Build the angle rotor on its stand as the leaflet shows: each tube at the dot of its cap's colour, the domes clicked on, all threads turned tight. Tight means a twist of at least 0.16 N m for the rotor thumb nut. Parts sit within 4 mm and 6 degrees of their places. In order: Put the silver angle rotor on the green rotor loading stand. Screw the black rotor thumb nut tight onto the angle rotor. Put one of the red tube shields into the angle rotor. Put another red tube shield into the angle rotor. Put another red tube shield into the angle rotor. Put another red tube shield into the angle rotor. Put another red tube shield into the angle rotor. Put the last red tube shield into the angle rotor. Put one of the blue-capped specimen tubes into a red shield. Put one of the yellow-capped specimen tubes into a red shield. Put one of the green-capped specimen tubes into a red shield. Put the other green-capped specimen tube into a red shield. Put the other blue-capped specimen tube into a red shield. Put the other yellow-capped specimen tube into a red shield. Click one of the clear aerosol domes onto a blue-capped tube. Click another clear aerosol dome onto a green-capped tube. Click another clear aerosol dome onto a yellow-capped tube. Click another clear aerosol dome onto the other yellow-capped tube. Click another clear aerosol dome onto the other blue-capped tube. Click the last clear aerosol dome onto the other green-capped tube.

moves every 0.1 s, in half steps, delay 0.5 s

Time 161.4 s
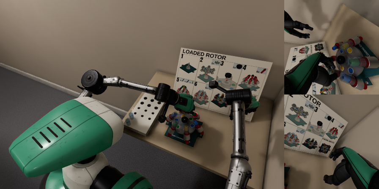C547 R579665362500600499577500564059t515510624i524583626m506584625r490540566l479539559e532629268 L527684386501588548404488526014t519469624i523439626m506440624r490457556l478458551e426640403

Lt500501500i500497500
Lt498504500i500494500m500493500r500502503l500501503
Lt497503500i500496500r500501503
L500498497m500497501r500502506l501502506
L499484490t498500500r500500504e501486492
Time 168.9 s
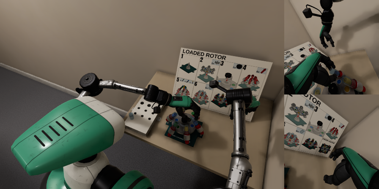C547 R579666363500600499577500564059t515510624i524583626m506584625r490540566l479539559e532629268 L534680368541587473409542497017t515469624i524438625m506437625r490458556l478458551e415655415

hold
L503506497t503475491i498513495m499512495r500500501l501501501
L506514495t505461480i497520491m499519490
L508520494t506456475i496523489m499522489
L511524494500500500500r500499500
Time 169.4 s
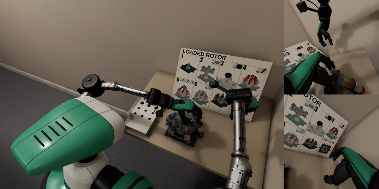C547 R579665363500600499577500564059t515510624i524583626m506584625r490540566l479539559e532629268 L536684367541587473409542497017t515469624i524438625m506437625r490458556l478458551e417656414

L514532491m500523489r500499499l500500499
L516536492t506458475i495521491m502522489
L516538492
L516534494t504467484i498517494m503518492
L506518501t500488496i503508498m500507498
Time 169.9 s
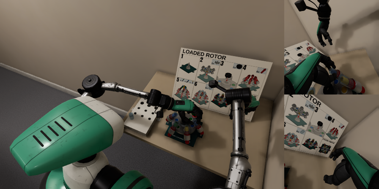C547 R579665363500600499577500564059t515510624i524583626m506584625r490540566l479539559e531629268 L537684367542587473410543497013t516466623i525440624m504437624r490458557l478459552e417657414

L495498507t497501500i504500500m498500500
L492490509t494505501i502496500m498499500
L494494505t495504500i501495500m499499500
Lt496503500i501496500m499498500
Lt497504500i500497501m499497500
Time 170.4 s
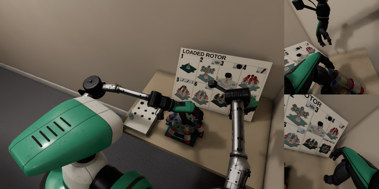C547 R578665363500600499577500564059t515510624i524583626m506584625r490540566l479539559e531629268 L538686366543586473410544497008t522463622i521442624m505437624r490457556l478459551e419659414

Lt498503500
Lt499504500i500499500m500499500r500501502l500500501
Lt499503501i500498500m502500500l500500503
L497494500i500497500m503501500r500502506l501503504e496490501
L488478505m503500501r500501504l501502505e490482503
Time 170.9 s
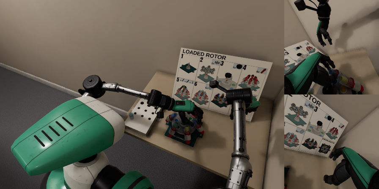C547 R579665363500600499577500564059t515510624i524583626m506584625r490540566l479539559e532629268 L537685367542587474410543497018t517469623i524437624m502434625r490457556l478459551e418658414

L475464513501502502500i500498501m503500501l500500503e480474507
L453452521505504506500t500501500r500500502l500500503
L431452526509508511500r500500502
L412460529512512514500r500500502
L402472532513512515500r500500502l501500502
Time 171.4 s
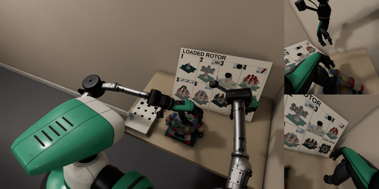C547 R579666363500600499577500564059t515510624i524583626m506584625r490540566l479539559e532629268 L537684367542587473410543497025t515474624i524434625m504433625r490459560l478461554e417657414

L398482533514512517500r500500502e423488517
L396488532514512517500e425492513
L397494529511512517500r500501501e422496510
L395500530511512517500
L396506532513512515500
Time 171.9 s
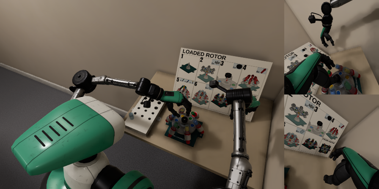C547 R579665363500600499577500564059t515510624i524583626m506584625r490540566l479539559e532629268 L521674373534591477407536504027t515474624i524432626m506432626r490459564l478461558e406651418

L396510532514512517500
L398516530513512518500
L398520528511512517500e423512491
L401530528511512517500e423516489
L407536526513512515500e428516485
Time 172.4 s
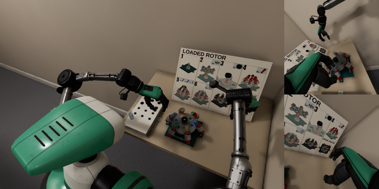C547 R579665363500600499577500564059t515510624i524583626m506584625r490540566l479539559e532629268 L495672381520597485404523516027t515474624i524432626m506432626r490460566l479461560e386650421

L424548521512510514500e444522486
L447548515510508512500e463516489
L472548507505506509500e481516495
L490536503502504506500e493506498
L498520501e497502500
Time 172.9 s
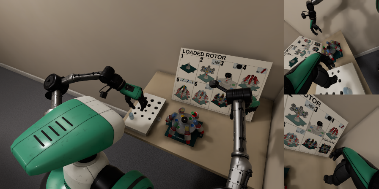C547 R579665363500600499577500564059t515510624i524583626m506584625r490540566l479539559e531629268 L469677389507600494404509527027t515474624i524432626m506432626r490460566l479461560e367653420

hold
hold
hold
hold
L500506500
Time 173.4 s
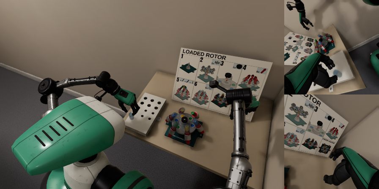C547 R579665363500600499577500564059t515510624i524583626m506584625r490540566l479539559e532629268 L460688391499600499406500533027t515474624i524432626m506432626r490460566l479461560e357658418

L498514501
L498522501
L500522500t500498501i500504500m500504500
L500518500t500496501i500506500m500506500
L500512500t500495500i500506499m500506499
L500506500t500494500i500506500m500506500
Lt500498500i500501500m500501500
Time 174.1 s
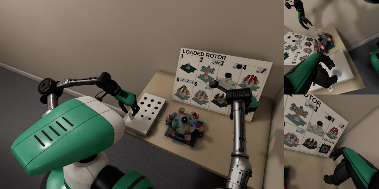C547 R579665363500600499577500564059t515510624i524583626m506584625r490540566l479539559e532629268 L459689392499600499406500533027t515474624i524432626m506432626r490460566l479461560e357658418

Lt500492498i499503499m500503499r500500499l500500499
L500500500500498500500t501487496i499505498m500505497r500500497l500500497
L502484499502498499500t501484495i499507498m500507497l501500497
L507462496503496495500r500500497
L529442489505494491500r500500497l501499497
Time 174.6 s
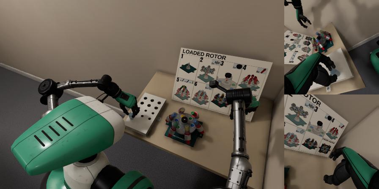C547 R579665363500600499577500564059t515510624i524583626m506584625r490540566l479539559e532629268 L460693392500600499406500533018t515472625i524438626m506439626r490460566l479461560e357659418

L554432481506492485500t501486496
L581434472506490482500m499507497r500500497l500500498
L595442470506488479500r500499497l500500498e580460512
L604452468508486478500e588454505
L608460467508486478500r500499498l500499498
L610466466508486478500
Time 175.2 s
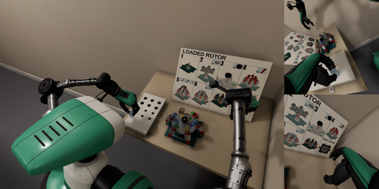C547 R579665363500600499577500564059t515510624i524583626m506584625r490540566l479539559e532629268 L462687391503600501405502530016t515470624i524438626m507438626r490460562l479461556e358657418

L611474468508488478500
L612480469509488477500r499499499l500499499
L613486471508486478500e596478478
L616496474508486478500e593484474
L613506479508488478500i498507497r500498499e588492471
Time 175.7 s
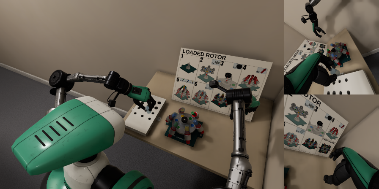C547 R579666363500600499577500564059t515510624i524583626m506584625r490540566l479539559e532629268 L486673384518598508404516521016t515470624i524438626m506439625r490459558l479460553e379648420

L595518486506490479500
L571526495504490483500
L545526501504494489500
L525526505502496493500
L509516505502498496500
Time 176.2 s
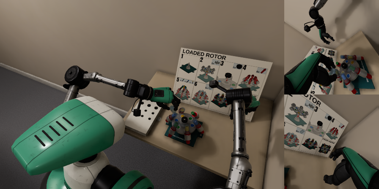C547 R579665363500600499577500564059t515510624i524583626m506584625r490540566l479539559e532629268 L515669377534593518406532512016t515470624i524438626m506439625r490458556l478458551e403642416

hold
hold
hold
hold
hold
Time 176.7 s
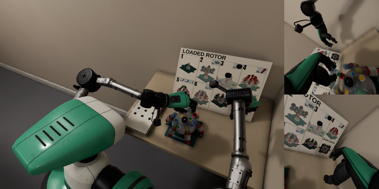C547 R579665363500600499577500564059t515510624i524583626m506584625r490540566l479539559e532630268 L532674376542587524410542508016t515470624i524438625m506439625r490457556l478458551e416645412

hold
L500500500504498502500
L501502502508494504500
L505508503508496504500
L508518506
L513528510
L516532510
L514526507
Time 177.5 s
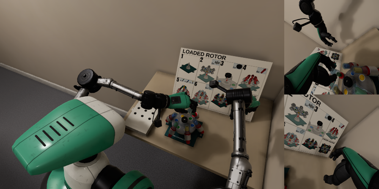C547 R579666363500600499577500564059t515510624i524583626m506584625r490540566l479539559e532630268 L532675377543587525410542508016t515470624i524438625m506439625r490457556l478458551e417645412

L509520505
L504510505
hold
hold
hold
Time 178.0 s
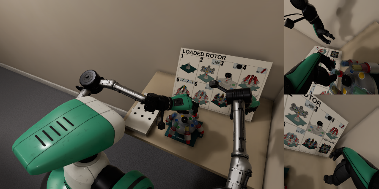C547 R579666363500600499577500564059t515510624i524583626m506584625r490540566l479539559e532630268 L535680378541587529409540508016t515470624i524438625m506439625r490457556l478458551e419647411

L503506500t501482494i499509497m500509496r500500501
L507514505t503467486i497517494m500516492r500501501l500500501
L509520505t506455475i496523490m499523487e506506498
L511524507t507455474i496523490e506506498
L513530510r500499499l501500499
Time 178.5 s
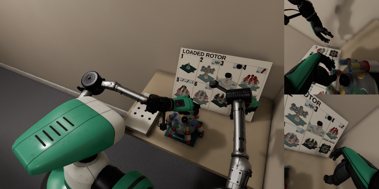C547 R579666363500600499577500564059t515510624i524583626m506584625r490540566l479539559e532630268 L536683379541587529409540508016t515470624i524438625m506439625r490457556l478458551e420649411

L515534511i500524489
L514536514i501524490m499522488l500500499
L512534514t505464483i502520492m500517492
L504518507t501487496i500506498m500506498
L496502501498498504500t499501500i497499500m499500500
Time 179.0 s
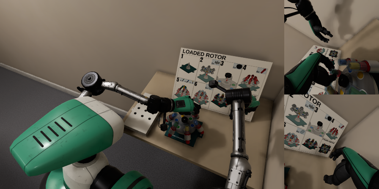C547 R579665362500600499577500564059t515510624i524583626m506584625r490540566l479539559e531629268 L537684379542586529409541508015t515469624i519438625m506439625r490458557l478458552e421649411

L496498501t499501500i498499500m499499500
Lt500502500i499499500m500498500l501500501
Lt500502500i499498500m500498500
Lt500503500i499496500m500496500
Li499497500m500496500
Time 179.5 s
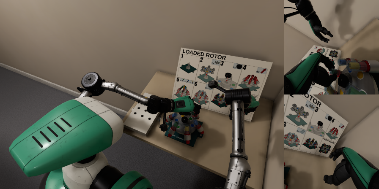C547 R579665362500600499577500564059t515510624i524583626m506584625r490540566l479539559e532629268 L537684379542586529409541508017t515470624i520438625m506439624r490457556l478458551e421650411

Lt500503500i501498500r500501502l500501502
L499498498t500501500i502500500r500503504l500500503
L492484494i504501500m501499501r500504505l500501504
L481466490498500501500t500499500i503500500r500501505
L464446488495502509500i503500500r500500504e477462501
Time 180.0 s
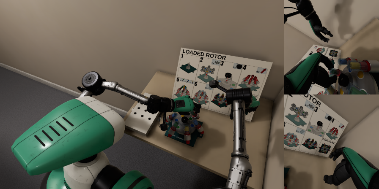C547 R579665363500600499577500564059t515510624i524583626m506584625r490540566l479539559e532629268 L536684380541587529409541507025t515474624i518433625m505435624r490457556l478458551e421650411

L447436492490502519500t500503500i501496500m500496500r500499503l501502503e464454504
L428434498485504523500t500509500i501491500m500491500r500500502e452454508
L414442506485504526500t500514500i500486500m500486500r500500502
L405452514483504527500t500512500i500488500m500488500l500500501
L400466518483504527500
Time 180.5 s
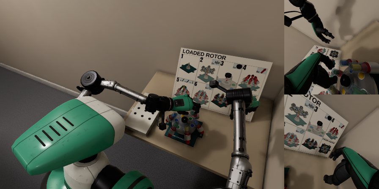C547 R579665363500600499577500564059t515510624i524583626m506584625r490540566l479539559e532629268 L534680378540587528409540507028t515475624i522433625m506432625r490460562l478460556e420648411

L400478523483504527500i500497500m500497500l500499501
L398488525483506527500
L406500521485504526500e440510516
L422510518487504521500e446508511
L442516512491502518500e462508508
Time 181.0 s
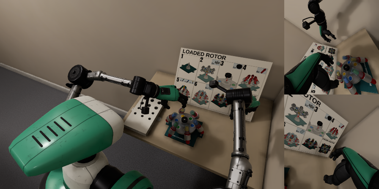C547 R579665363500600499577500564059t515510624i524583626m506584625r490540566l479539559e531628268 L514666379523596516403522506056t515489624i523418625m506417625r490460566l479462559e408639413

L459518510493502514500
L478506505
L490506501498500504500
hold
L501500502
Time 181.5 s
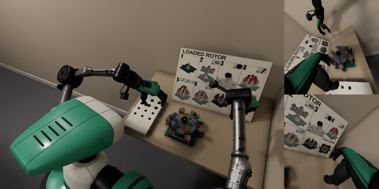C547 R579666363500600499577500564059t515510624i524583626m506584625r490540566l479539559e531629268 L491665383504600503400504508060t515490624i523416625m506416625r490460566l479461560e392641418

hold
hold
hold
hold
hold
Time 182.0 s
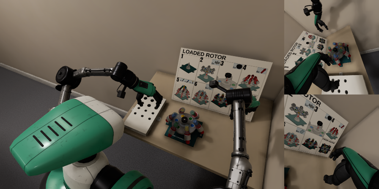C547 R579666363500600499577500564059t515510624i524583626m506583625r490540566l479539559e531629268 L487667384499600500400499508060t515490624i523416625m506416625r490460566l479461560e388643419

hold
hold
hold
hold
hold
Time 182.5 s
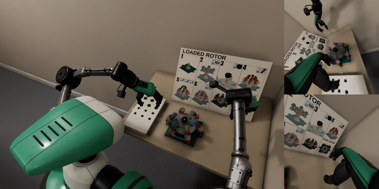C547 R579666363500600499577500564059t515510624i524583626m506583625r490540566l479539559e531629268 L487667384499600500400499508060t515490624i523416625m506416625r490460566l479461560e388643419

hold
hold
hold
hold
hold
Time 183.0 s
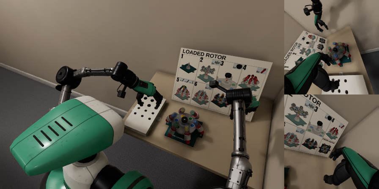C547 R579666363500600499577500564059t515510624i524583626m506583625r490540566l479539559e531629268 L487667384499600500400499508060t515490624i523416625m506416625r490460566l479461560e388643419

done
